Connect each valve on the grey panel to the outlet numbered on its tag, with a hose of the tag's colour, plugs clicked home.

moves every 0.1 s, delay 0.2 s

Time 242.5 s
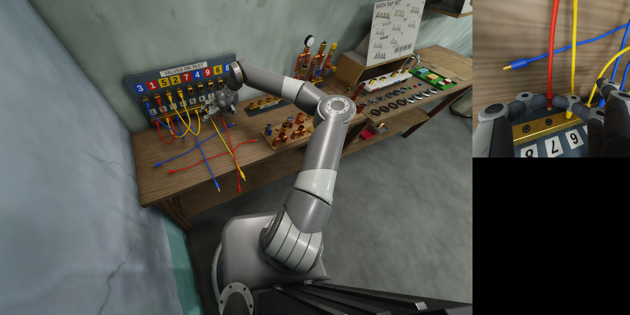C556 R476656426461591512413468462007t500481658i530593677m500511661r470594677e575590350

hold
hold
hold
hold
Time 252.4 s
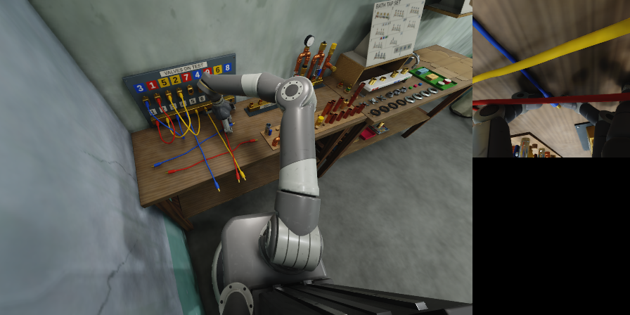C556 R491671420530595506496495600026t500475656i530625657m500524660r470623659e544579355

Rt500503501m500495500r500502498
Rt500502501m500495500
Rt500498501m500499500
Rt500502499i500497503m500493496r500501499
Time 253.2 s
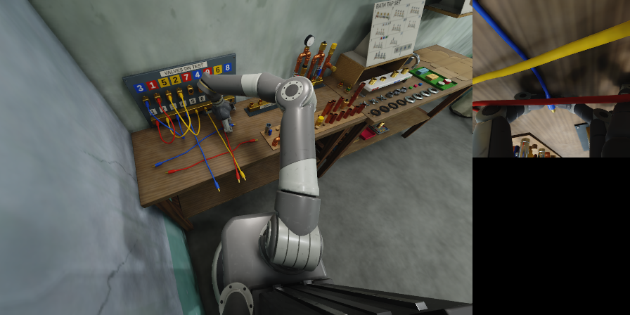C556 R491671420529595506496495600010t500479655i530623659m500512658r470620662e544579354

Rm500484492r500494504
Rt500511496i500492506m500483491r500498501
hold
Ri500492506r500502498
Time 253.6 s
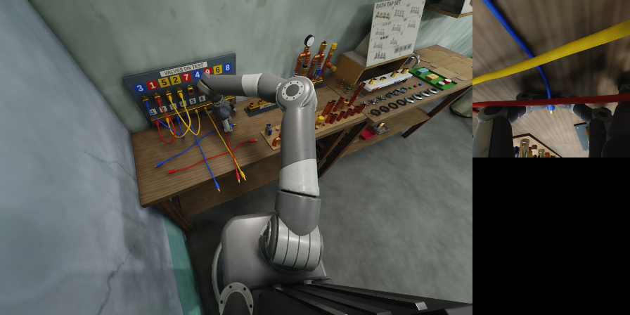C556 R491671420529595507496494600007t500482655i530621660m500513659r470607671e544578354

hold
R501502499
R501499499
R501495499
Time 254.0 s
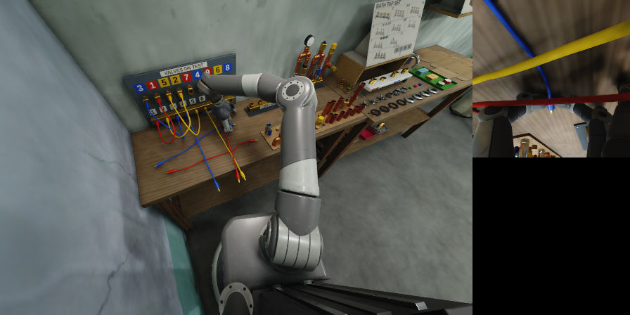C556 R491671420529595508496493600007t500482655i530620661m500513659r470602674e544578354

R502487497t500510496i500492506m500482489
R503481495t500509497i500492505m500484491
R502486496t500505498i500492505m500489494r500505497
Rt500503499i500492505m500492496
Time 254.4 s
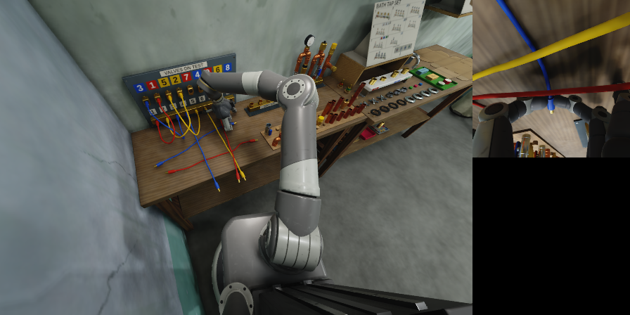C556 R491667419530595507496494600007t500482656i530613666m500513659r470602674e544576353

Ri500492505
R500499500i500492505
Ri500491504r500503498
Rt500506498i500493503m500491496
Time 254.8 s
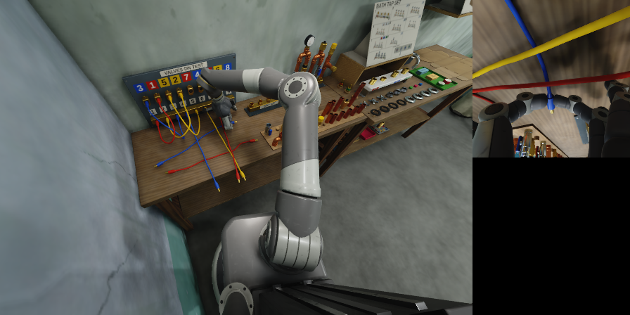C556 R492665418530595506496495600008t500482657i530603672m500513660r470605672e545574352

hold
R506493498500500499500
R515481493501498498500e512485491
R527475493502494496500e519478485
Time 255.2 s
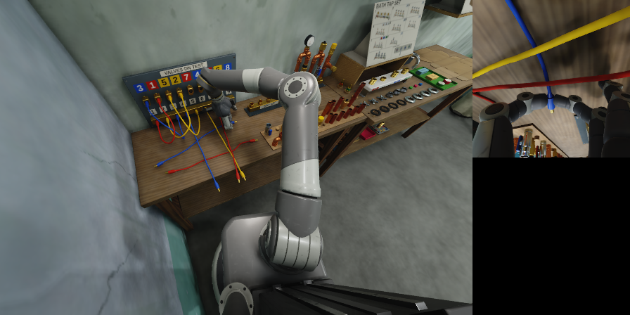C556 R492664418530595506496495600008t500482657i530596675m500513660r470605672e544574352

R539476499503491493500e520476482
R545480505503490492500i500499501m500490495e521477481
R547481506504489492500e522478480
R543478505505488492500e520477477
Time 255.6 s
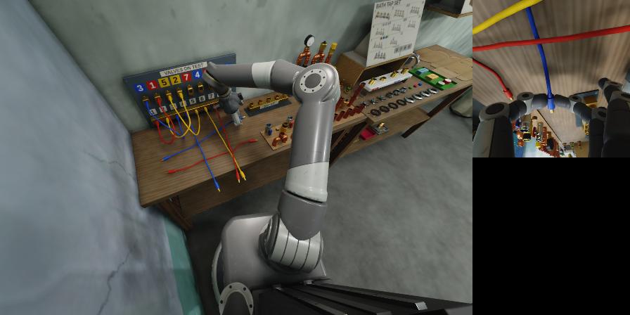C556 R506654417536592513485492598008t500482657i530596676m500513660r470605672e552565346

R534472503504486492500e516476474
R521463501503484493500e512474472
R509454498503483495500t500506497m500489494e509472469
R501450495502482496500t500507496m500487493e507472467
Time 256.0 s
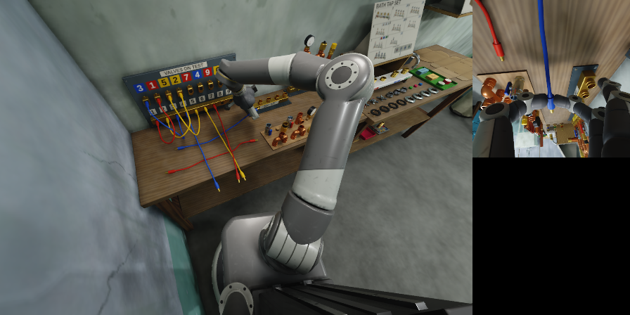C556 R523643419542586528464488592008t500482657i530595676m500513660r470605672e561555336

R498448495502481496500t500509495m500485491e507474466
R498448495503481496500t500510494m500483490e508477464
R499448495503482497500t500511494m500482489e509480464
R499448495503482497500t500512493m500480487e510483465
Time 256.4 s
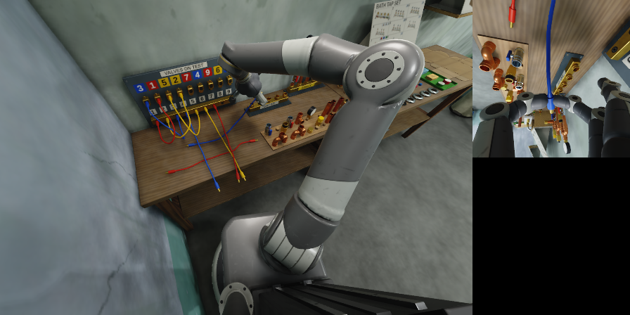C556 R523621418537582543438488578007t500482657i530595676m500513660r470605672e565543321

R499448496503481497500m500480488e512487467
R499448495503481497500t500513493m500479487e515491469
R499447495504481498500e518496473
R499448496504481498500e520500477
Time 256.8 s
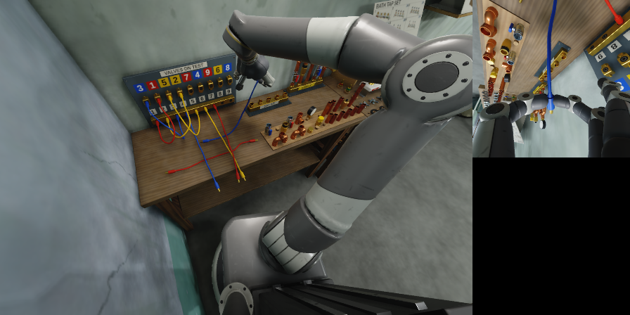C556 R523597416526578556418488555006t500483657i530595676m500513660r470605672e569535305

R499449495504481498500e521504483
R499451491503481499500
R499455483502482500500
R499460474502481500500
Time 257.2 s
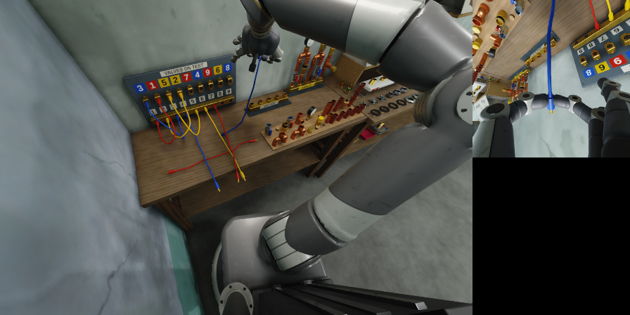C556 R521574413510574566405488528006t500483657i530595676m500513660r470605672e578535295

R498467465501481500500
R498477458500481500500
R496490454499480500500e534524487
R496499451499480500500e535529489
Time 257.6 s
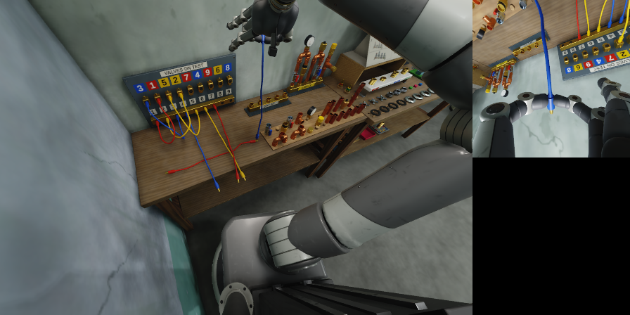C556 R520557400490572568401488498006t500483657i530595676m500513660r470605672e590540287

R497504450499481500500
R497512455498483500500
R496523466498487500500
R497536481498491500500
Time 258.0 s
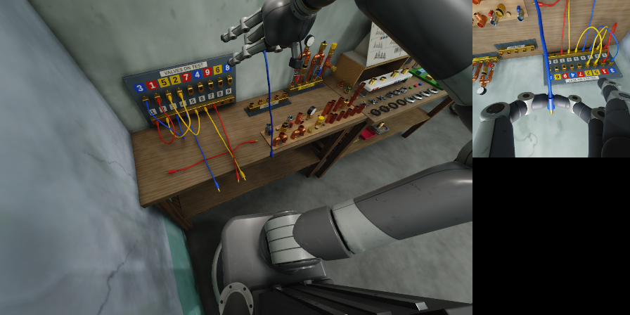C556 R518556378471572563406489469006t500483657i530595676m500513660r470605672e604551280

R498547494
R498552501
R498553503e514523504
R498553502
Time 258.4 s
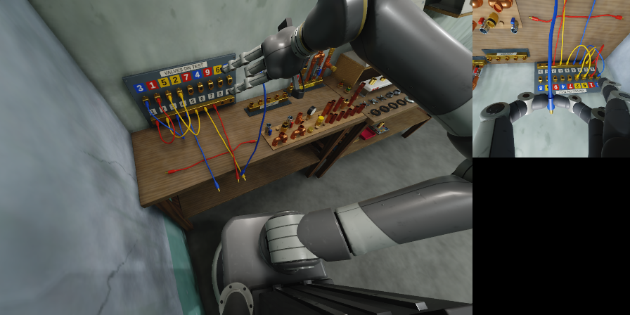C556 R517573371464573559409488459006t500483657i530595676m500513660r470605672e614563278

R498553503
R498552503499500500500
R499552502
R499552502e508518504
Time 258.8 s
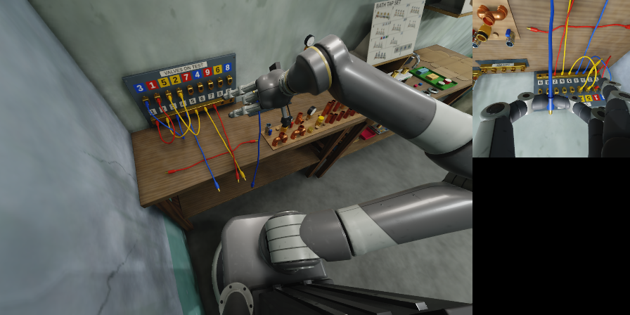C556 R516596373464573558409488460006t500483657i530595676m500512660r470605672e619572279

R499552502
R498552504499500500500
R498551505498500499500
R495548511496499499500e500509521
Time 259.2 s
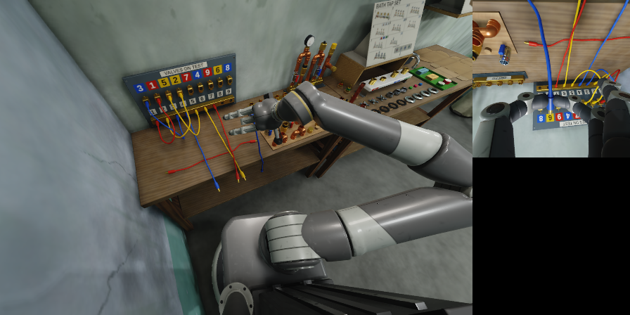C556 R516620374464573558409487460006t500483657i530595676m500512660r470605672e623580281

R491544520494499500500e495509535
R487538529492499500500e489506545
R484533534490499500500
R482525539489499500500
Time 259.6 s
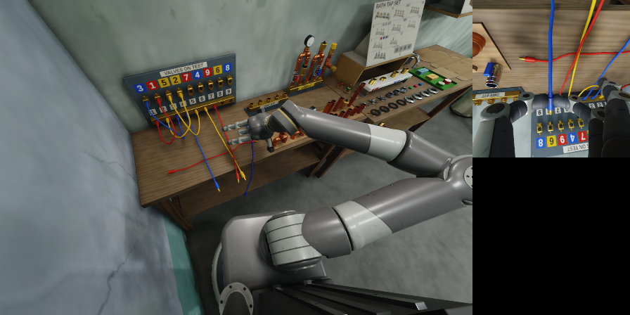C556 R512641381463577552410484459006t500483657i530595676m500512660r470605672e622584290

R480515543490498500500
R478508546491498499500e470504551
R477504547491499499500e466506550
R478503547490498500500e463506547
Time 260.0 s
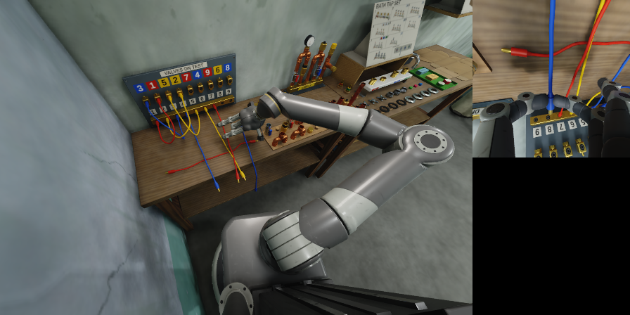C556 R504651398462584538411478459006t500483657i530595676m500512660r470605672e613586313

R479502546489497500500t500511494i500499500m500481489e459507545
R479503543488497500500t500509495m500484491r500502499e456509542
R481506539490498500500t500507497i500498501m500488494r500501499e458511536
R485507533493499500500
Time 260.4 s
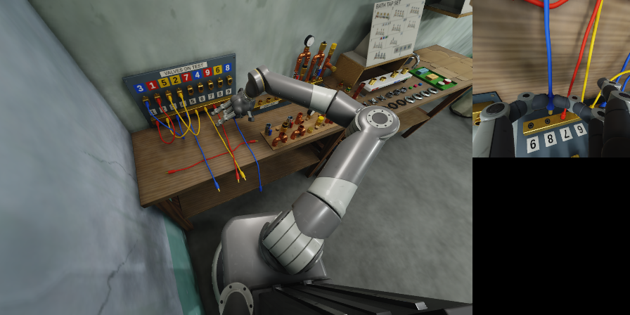C556 R494652418461590521413471460006t500483657i530594677m500512660r470606672e596589335

R491508522497499500500t500506497m500490495
R495506512i500501500r500498501
R499502505i500501499r500497502
Ri500501499r500496502
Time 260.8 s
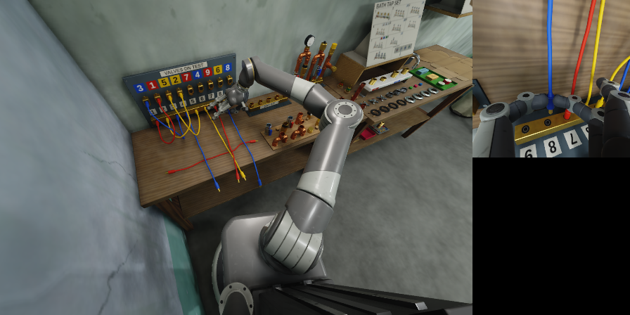C556 R488656430461591510414467461006t500483658i530593677m500513661r470606671e581593347

hold
hold
Rr500498501
hold
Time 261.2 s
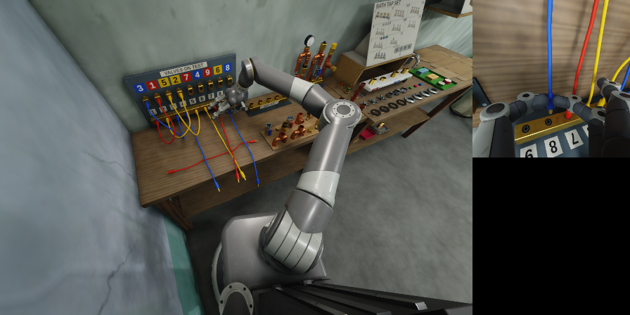C556 R488656431461591511414468461006t500483658i530594676m500513661r470602674e580593348

Rr500497501
hold
hold
Rr500497501
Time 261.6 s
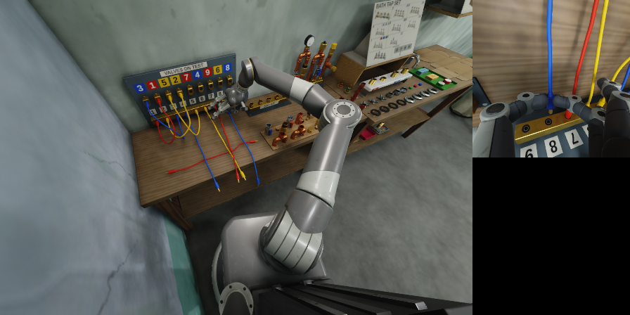C556 R488656431461591512414468461006t500483658i530594676m500513661r470599675e580593348

hold
hold
hold
hold
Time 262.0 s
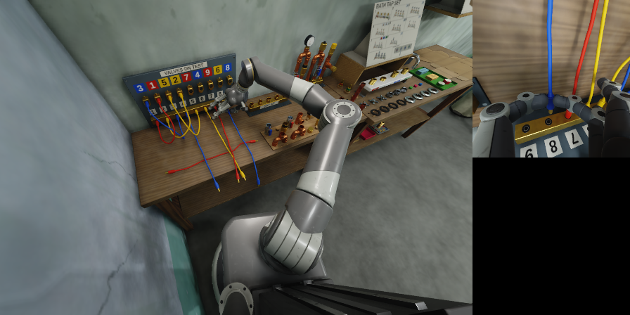C556 R488656431461591512414468461006t500483658i530594676m500513661r470596676e580593348

hold
hold
hold
hold
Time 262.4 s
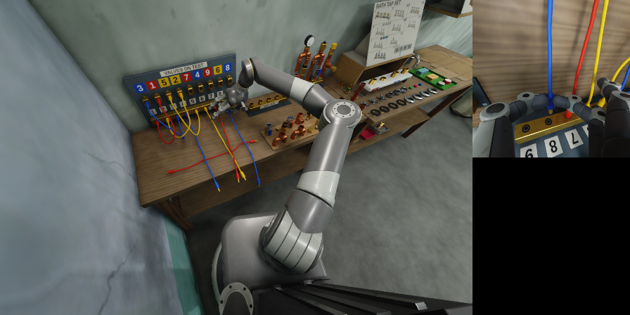C556 R488656431461591512414468461006t500483658i530594676m500513661r470596676e580593348

R496501508496500499500
R493502515493500498500
R490503519493500497500m500489494r500499501
R490501520495501497500m500490495
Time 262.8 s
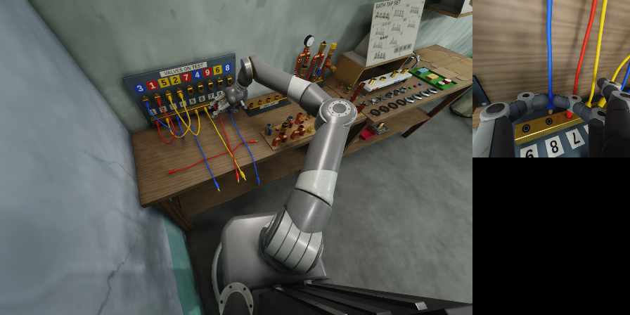C556 R487656433461592508414467462006t500483658i530594676m500513661r470596676e577593350

R492500517497501498500
R494501513
R496500510501500500500
R497499508502500500500
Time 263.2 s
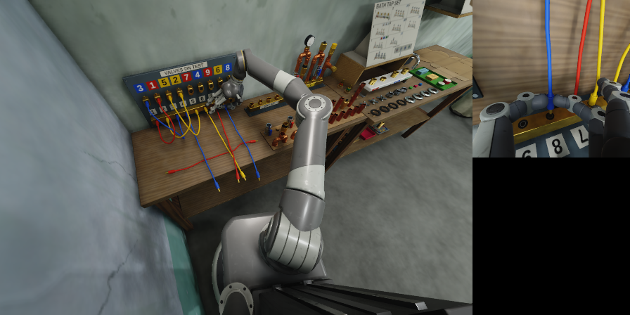C556 R484657441464593501412467465006t500483658i530594676m500513661r470595677e562594356

R497499507503501501500t500507496i500501500m500488494
R497499507t500508495m500486492
R498499506t500510494m500484491
R497500505t500511493m500482489
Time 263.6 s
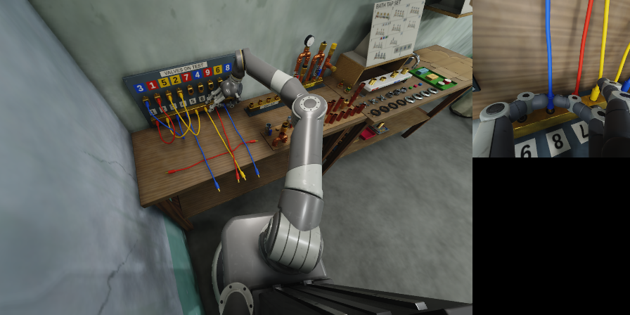C556 R482657444463593504412467465006t500483657i530595676m500513661r470595676e559595357

Rt500512493m500480488
Rm500480487
hold
hold
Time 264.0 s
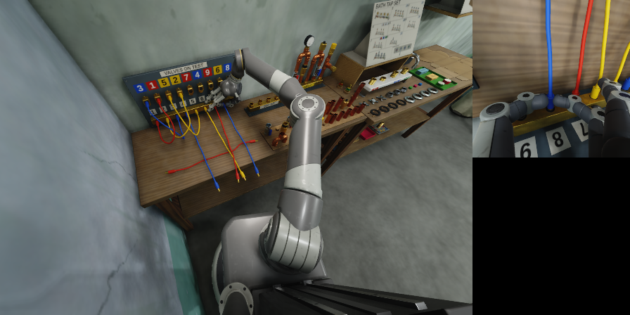C556 R482657445463593504412467465006t500483657i530595676m500513661r470595677e557595358

hold
hold
R498499504502501500500
R498499506504501501500
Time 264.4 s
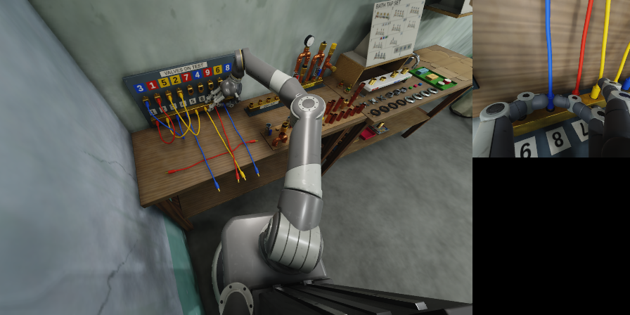C556 R482657445463593504412467465006t500483657i530595676m500513661r470595677e558595358

R497499508505501502500e508507499
R496499510506502502500e508506499
R496499509505502502500m500479486
R497498508505501502500
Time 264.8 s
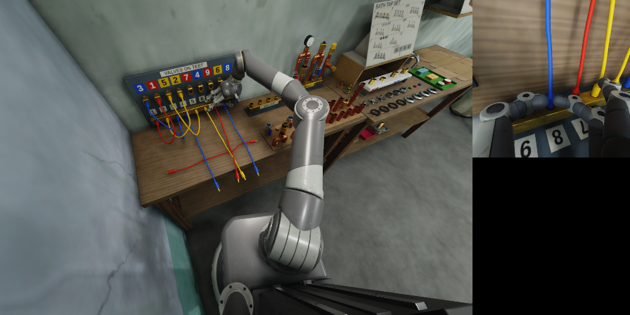C556 R481657447462592510412467465006t500483657i530595676m500513661r470595677e560596357

hold
hold
hold
R498499504t500509495m500483490
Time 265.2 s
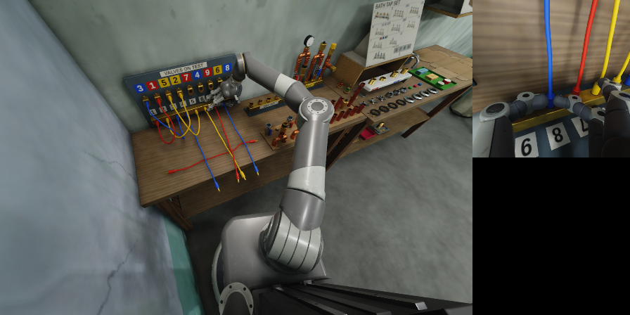C556 R481657447460591514412467465006t500483657i530595676m500513661r470595677e564597356

R499500501t500503498m500494497
R499500501t500499500m500501500
R499500501t500498500m500502500
Rt500497500m500504500
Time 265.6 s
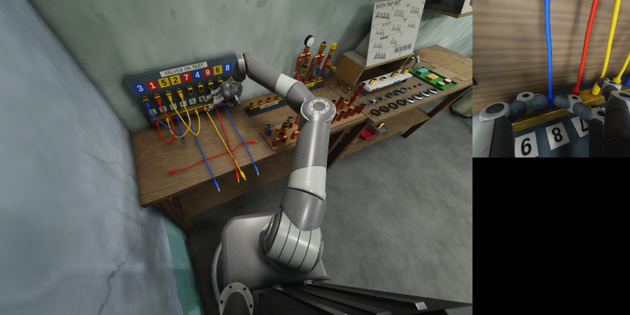C556 R481657447460590515412467465007t500482657i530595676m500513661r470595677e565596356

Rt500496500m500504500
Rt500492501i500514492m500508500r500514492
Ri500517491r500517491
Rt500498501i500520488m500504500r500519489
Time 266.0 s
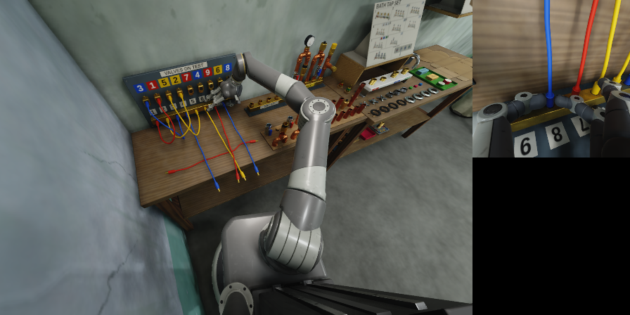C556 R481657447460590515412467464015t500479657i530595676m500517661r470595676e565596355

Rt500499500i500516489m500503499r500514490
Rt500499500i500512490r500507494
Rt500499500r500505496
Ri500504496m500501500
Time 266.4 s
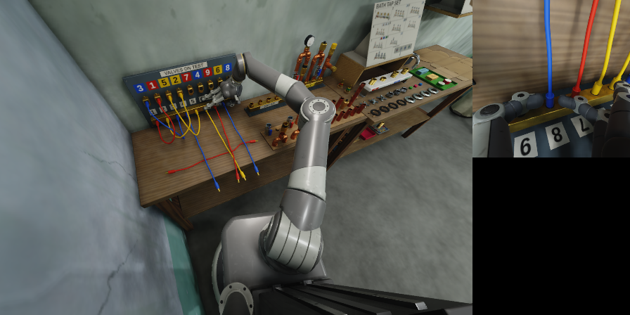C556 R481657447460590515412467464025t500475658i530619662m500523660r470616665e565596355

Ri500503498r500506495
Rr500505496
Rr500505496
Rr500504496
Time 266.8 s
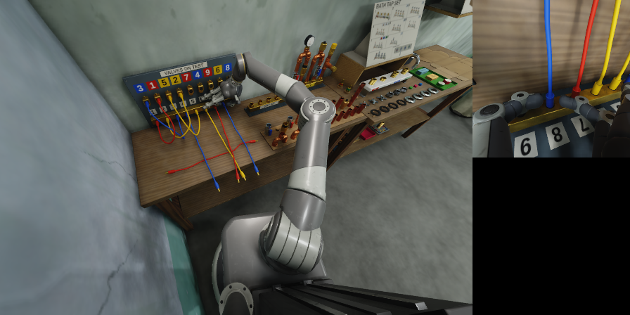C556 R481657447460590515412467464026t500474658i530625657m500524660r470620662e565596355

R500499499r500504496
R502498496
R505497491r500505495
R508493485
R511488479500500499500
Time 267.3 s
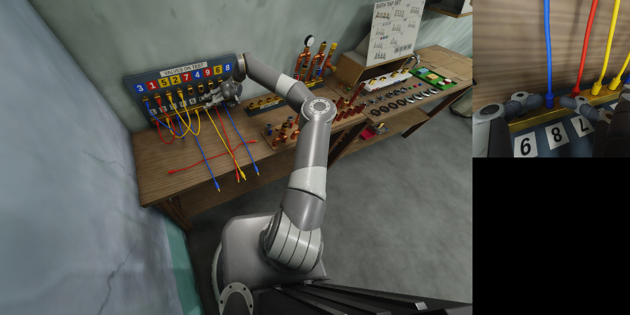C556 R481657446460590515412467464027t500474658i530625657m500524660r470621660e566596355

R515479474500501498500e524482484
R518473472501502497500e525478481
R516476471500508496500e522475479
R511484470498515497500
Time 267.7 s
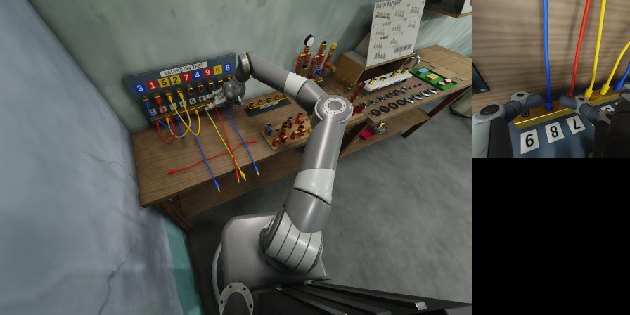C556 R486651437461591516412469465027t500474658i530625657m500524660r470622660e575590350

R506493470497522498500
R504499471497527498500
R503502470497529499500e505479485
R502502470497529500500e503482487
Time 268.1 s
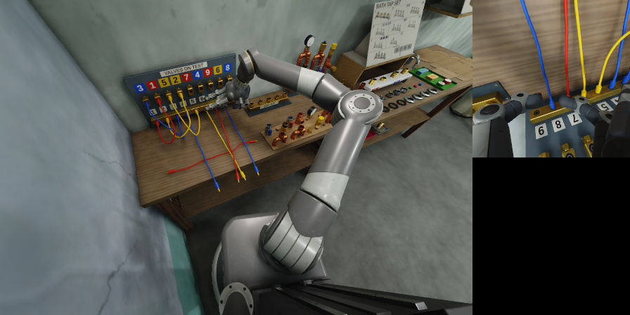C556 R491644424470593523405473486027t500474658i530625657m500524660r470622660e584579340

R503501471496529500500e499481489
R502501471496529500500e495480490
R502501471497529500500e494482491
R503500471497529500500
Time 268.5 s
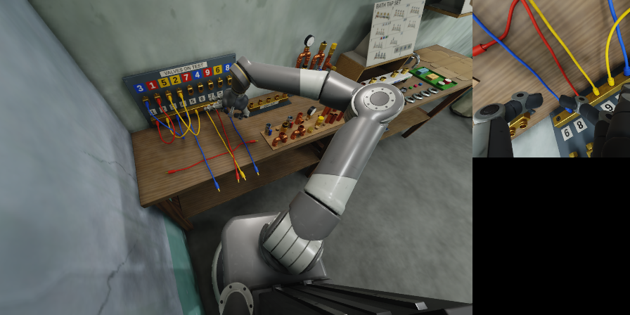C556 R493645411483594530408474530027t500474658i530625657m500524660r470622660e585570334

R503500471497529501500
R502500470497530502500
R502500470497530502500e493488495
R503500471497529502500e494491496
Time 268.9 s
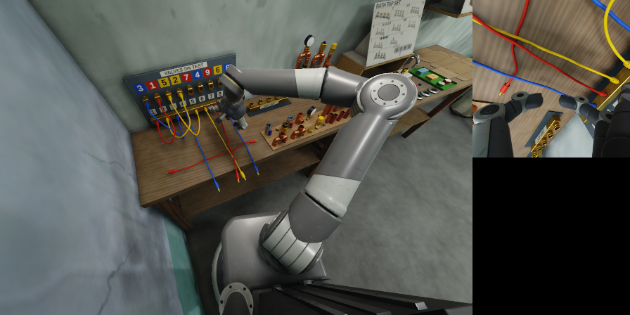C556 R494645398496595531431475568027t500474658i530625657m500524660r470622660e582562330

R503500471497529502500e494491495
R503500470497529502500e494491495
R502500470498529502500e495492496
R502500471498529503500e496494496
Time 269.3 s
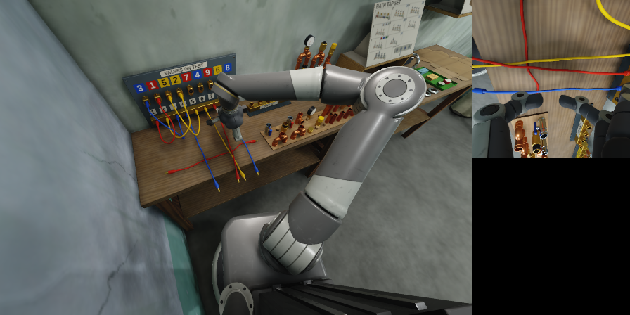C556 R496645385506596527469476592027t500474658i530625657m500524660r470622660e580557327

R502500471499529503500e498495496
R503500471499529502500e499496497
R503501470499529502500
R502502470500529503500
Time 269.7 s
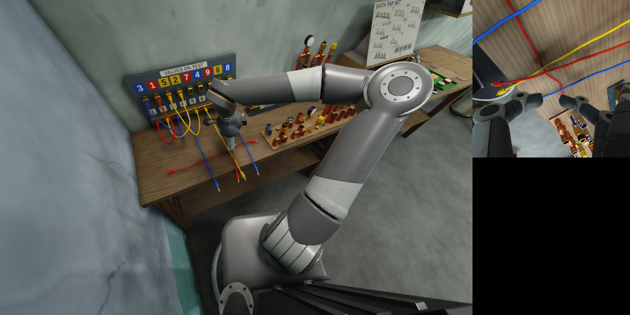C556 R497645372512597521513477596027t500474658i530625657m500524660r470622660e579554325

R502505471500529503500
R502509471500529503500e503503502
R502512471501529503500e503506504
R503513470501529502500e503506504
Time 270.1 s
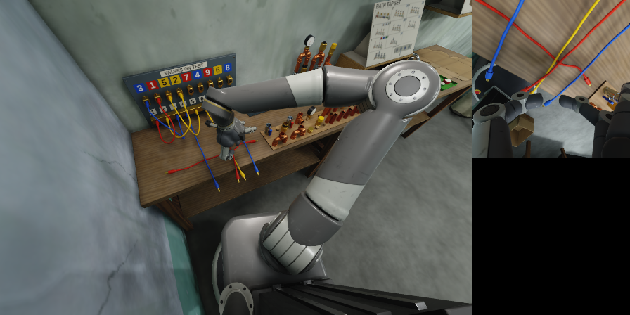C556 R498646358516598515555479581027t500474658i530625657m500524660r470622660e579552323

R503513470501530502500
R502513472501529502500
R501518476501524502500
R501522482501518501500
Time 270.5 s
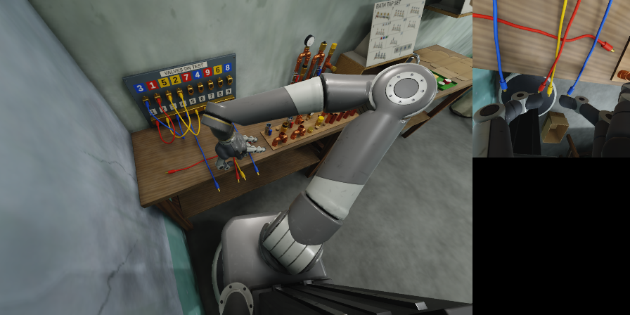C556 R499652345518598509586480547027t500474658i530625657m500524660r470622660e580554324

R501521490500510501500e498510511
R500517496500503501500e499509509
R500510499e499505505
R500502500500500500500e499502502
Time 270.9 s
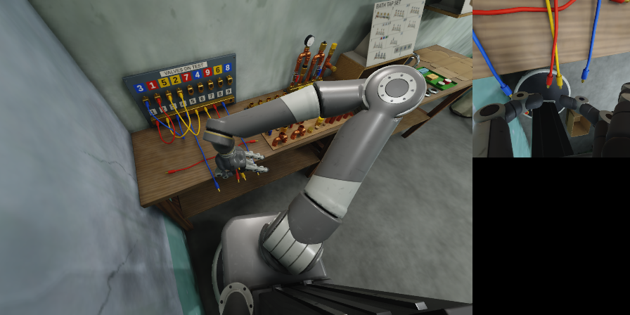C556 R500660337518598506596481521027t500474658i530625657m500524660r470622660e580557328

hold
R500500500
hold
hold
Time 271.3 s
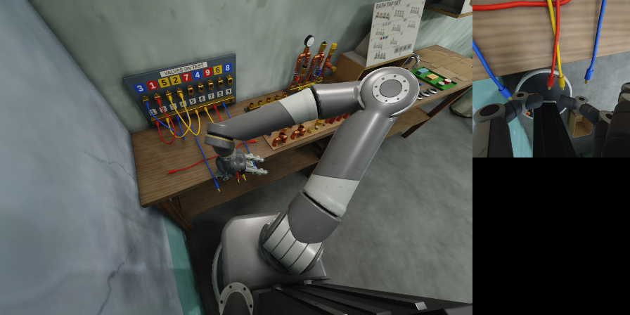C556 R500663337518598505596481521027t500474658i530625657m500524660r470622660e579559329

hold
R499506501500497500500
R498514502501494501500
R498521504501491502500
R498524505501490502500
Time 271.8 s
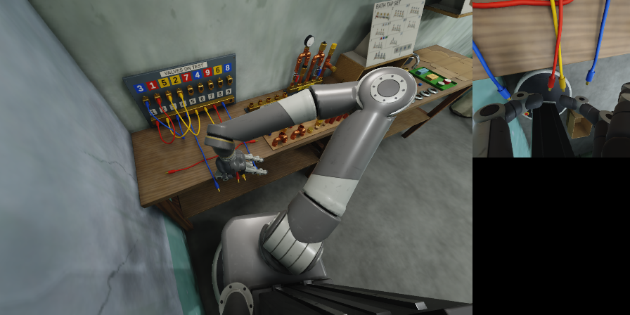C556 R499665337518598506595481524027t500474658i530625657m500524660r470622660e579559330

R498522505501494501500
R499517506501497500500e497509509
R500511505
R500507504
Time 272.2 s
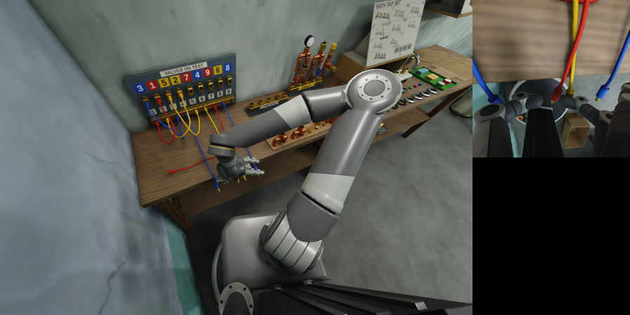C556 R499675339515598509592483534027t500474658i530625657m500524660r470622660e577563334

R500504502
R500501501
hold
hold
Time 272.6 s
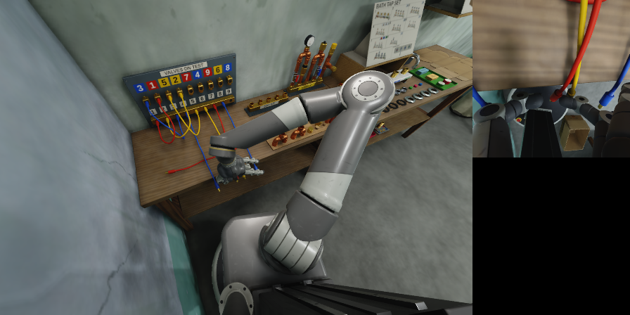C556 R498677341515598510592482535027t500474658i530625657m500524660r470622660e576565336

Rm500501501
hold
hold
hold
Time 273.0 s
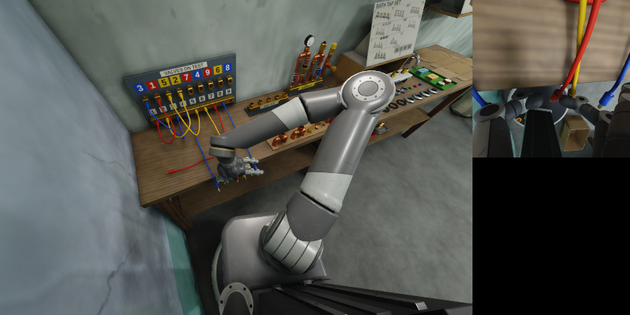C556 R498677341515598510592482534027t500474658i530625657m500524660r470622660e576565336

hold
R502499502
R504498504
R504498505
